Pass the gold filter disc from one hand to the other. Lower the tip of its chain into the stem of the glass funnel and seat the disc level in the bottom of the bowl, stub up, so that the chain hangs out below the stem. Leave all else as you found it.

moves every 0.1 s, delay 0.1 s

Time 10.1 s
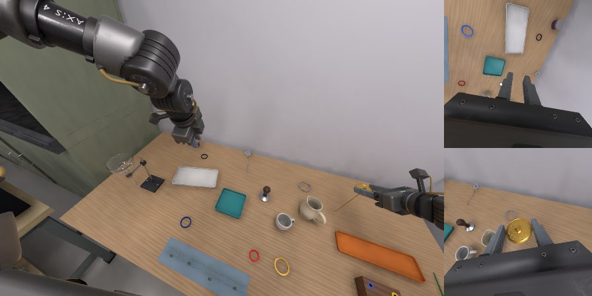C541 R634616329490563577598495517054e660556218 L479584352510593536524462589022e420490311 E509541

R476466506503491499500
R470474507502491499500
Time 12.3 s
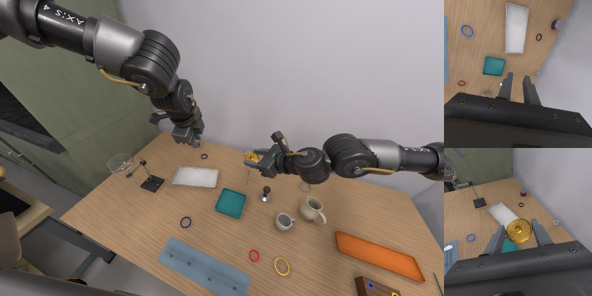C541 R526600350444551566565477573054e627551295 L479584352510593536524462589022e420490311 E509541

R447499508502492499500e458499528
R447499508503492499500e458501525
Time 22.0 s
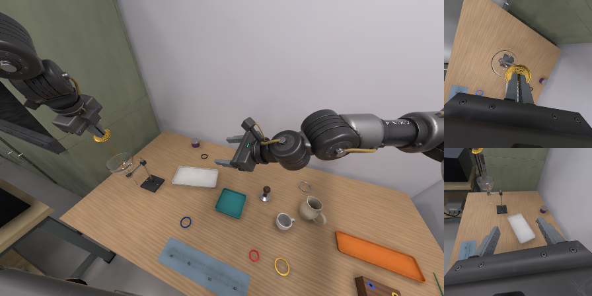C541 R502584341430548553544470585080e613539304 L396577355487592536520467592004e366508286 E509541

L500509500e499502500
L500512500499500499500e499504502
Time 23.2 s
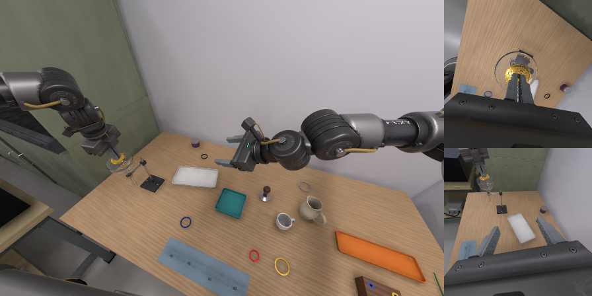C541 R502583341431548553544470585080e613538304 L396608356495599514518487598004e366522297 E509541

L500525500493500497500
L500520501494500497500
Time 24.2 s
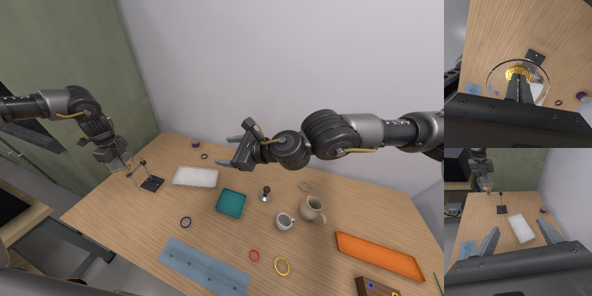C541 R502583341430548553544470585080e613539304 L396621357501600500517499598004e369531305 E509541

hold
hold
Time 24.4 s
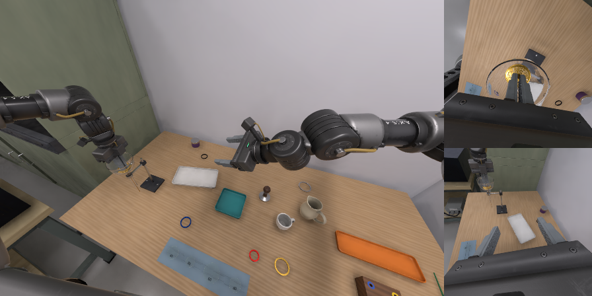C541 R502583341430548553544470585080e613539304 L396621357501600500517499598004e369531305 E509541

hold
hold
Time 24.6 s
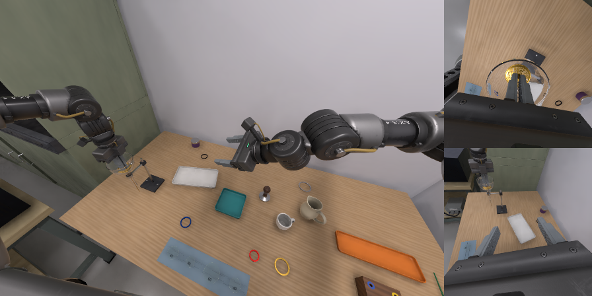C541 R502583341431548553544470585080e613539304 L396621357501600500517499598004e369531305 E509541

hold
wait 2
L500501500499500501500
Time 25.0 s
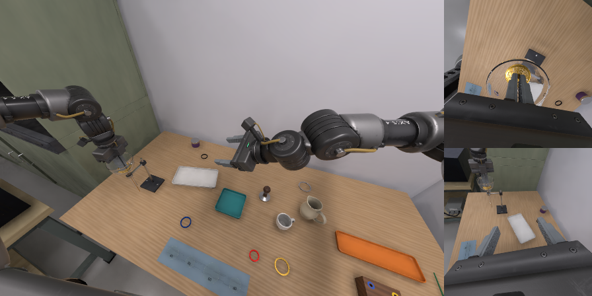C541 R502583341430548553544470585080e613539304 L396621357500600500517499598004e369531305 E509541

hold
L500502500
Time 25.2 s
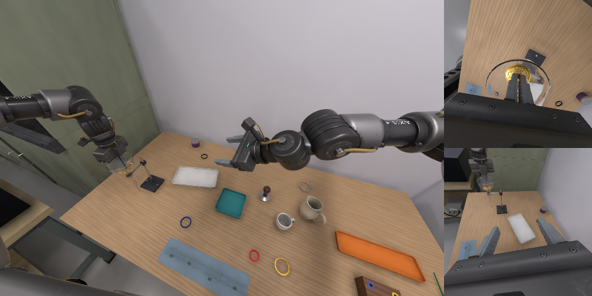C541 R502583341431548553544470585080e613539304 L396621357500600500517500598004e369531306 E509541

L500502499
L500502499
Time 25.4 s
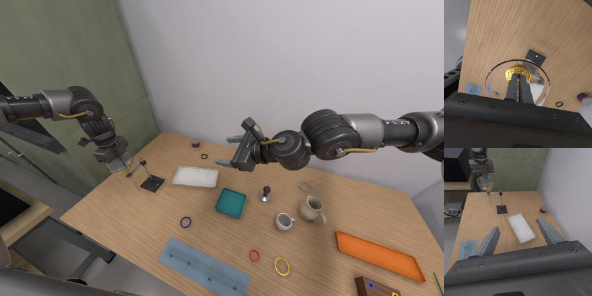C541 R502583341430548553544470585080e613539304 L396622356500600499517501598004e370531306 E509541

hold
L500500500
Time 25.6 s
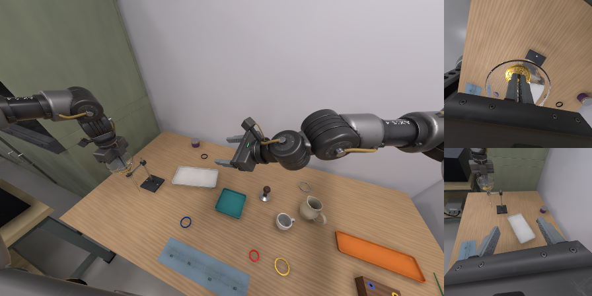C541 R502583341430548553544470585080e613539304 L396622357500600500517500598004e370531306 E509541

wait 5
L500500500500500500520
hold
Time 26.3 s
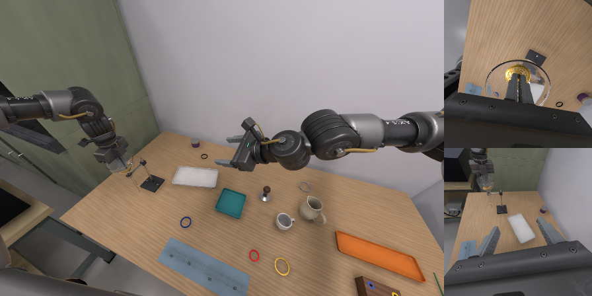C541 R502583341430548553544470585080e613539304 L396622357500600500517501598004e370531306 E509541

hold
hold
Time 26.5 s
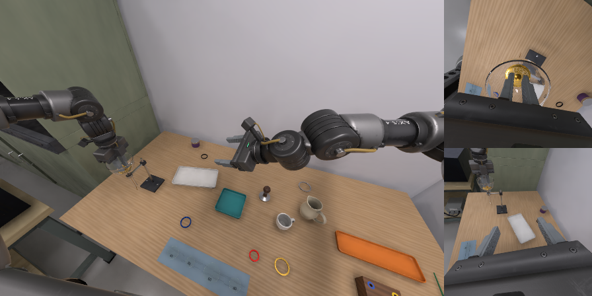C541 R502583341430548553544470585080e613539304 L396622357500600500517501598024e370531306 E509541

L500499500
L500496500
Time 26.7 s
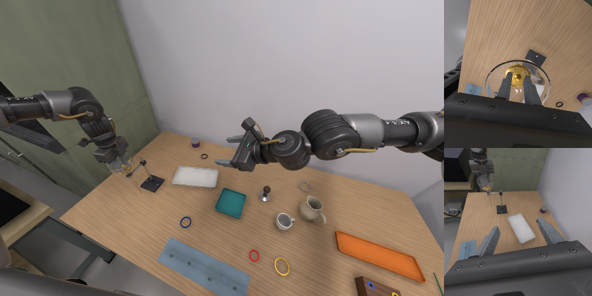C541 R502583341430548553544470585080e613539304 L396622357500600500517501598024e370531306 E509541

L500492500501500500500
L501484499503500501500
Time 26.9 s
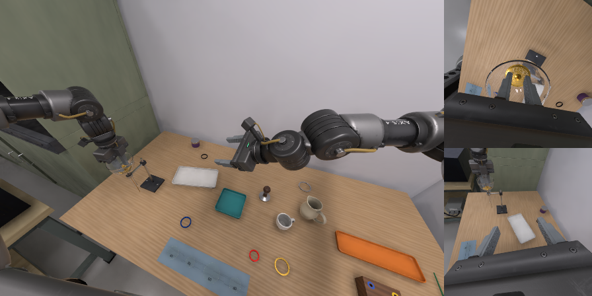C541 R502583341430548553544470585080e613539304 L396621357500600500517500598024e369530305 E509541

L501475498506500502500
L501467496510500504500
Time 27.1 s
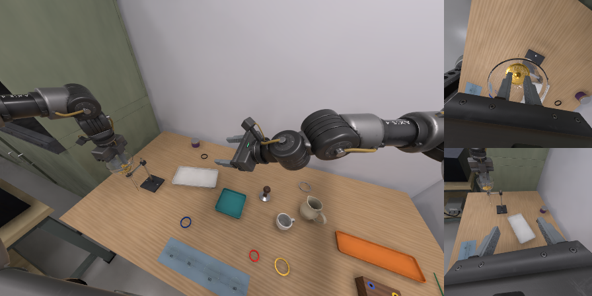C541 R502583341430548553544470585080e613539304 L396618356499600502517499598024e369530304 E509541

L502464494513500505540
L504465489515500505540
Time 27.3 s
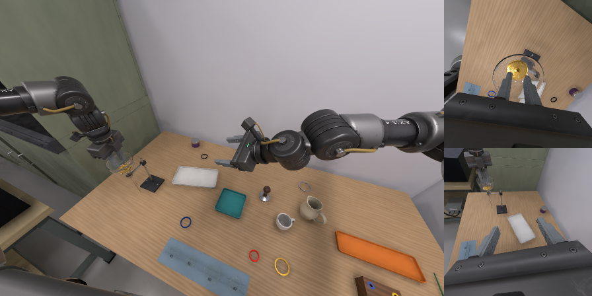C541 R502583341430548553544470585080e613539304 L396611356497600509517492598024e366527301 E509541

L507470483516500506540
L508475477517500506531
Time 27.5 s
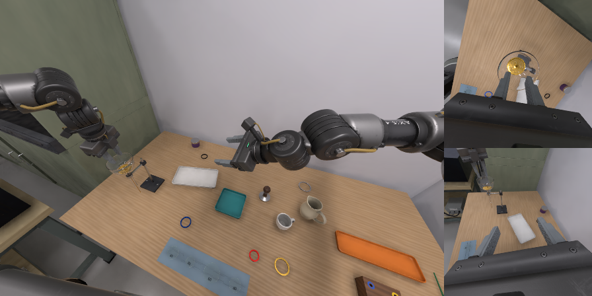C541 R502583341430548553544470585080e613539304 L397602353492597523518479596046e361525293 E509541

L509481475516500506500e491494482
L508486478513500505500e497490488
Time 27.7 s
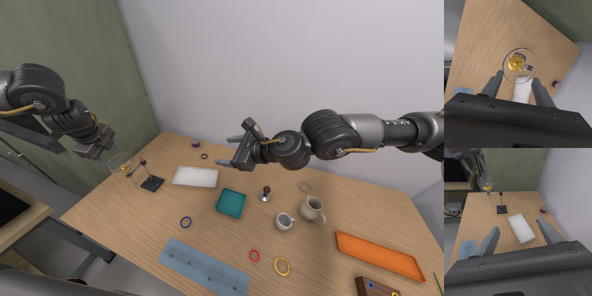C541 R502583341430548553544470585080e613539304 L399598349489594533519470593067e360525290 E509541

L507490483509500504500e502487494
L504495490505500502500e504490497
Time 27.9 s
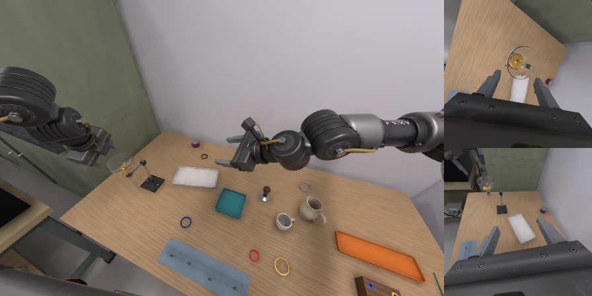C541 R502583341430548553544470585080e613539304 L401594343485588544521459589070e359522287 E509541

L502498496502500501500
hold
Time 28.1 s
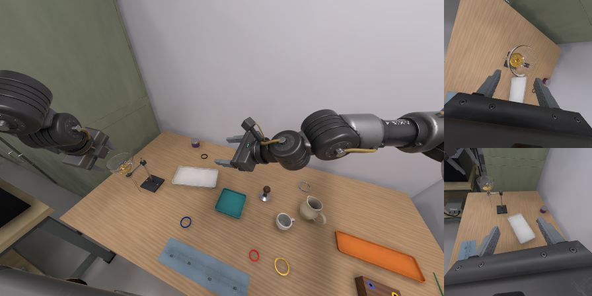C541 R502583341430548553544470585080e613539304 L401593342483587547521457588070e359521287 E509541

hold
L500500500500500500500
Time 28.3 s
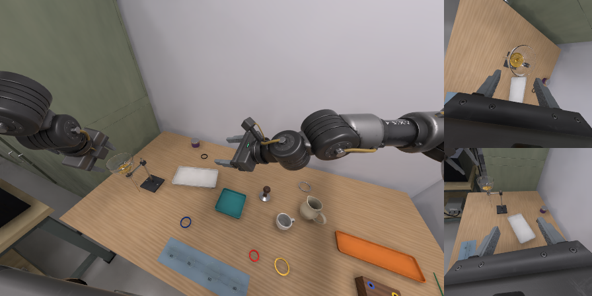C541 R502584341430548553544470585080e613539304 L401593341483587547521457588070e360521286 E509541

hold
hold
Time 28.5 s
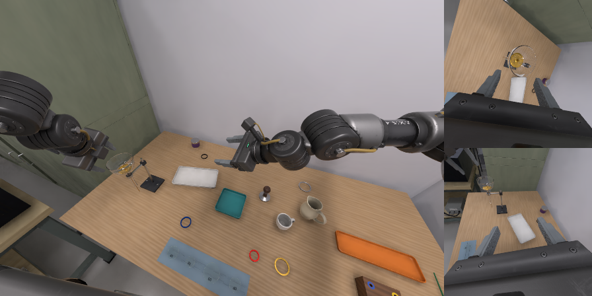C541 R502584341431548553544470585080e613539304 L401593341483587547521457588070e360521287 E509541

hold
hold
